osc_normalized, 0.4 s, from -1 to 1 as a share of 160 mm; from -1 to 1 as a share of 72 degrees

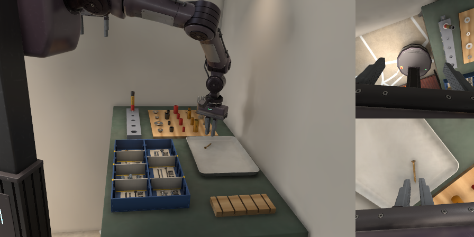R 358 -553 68, 0 1 -100, 29 96 1, 15. L 511 35 396, 0 0 -100, 0 -100 0, 110. Base. Camera -765 -666 571, 90 20 -37, 24 -97 6

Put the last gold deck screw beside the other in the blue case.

[-0.028, 0.007, -0.263, 0.000, 0.000, 0.000, 0.72, 0.000, 0.000, 0.000, 0.000, 0.000, 0.000, -1.00, 0.000, 0.000, 0.000]
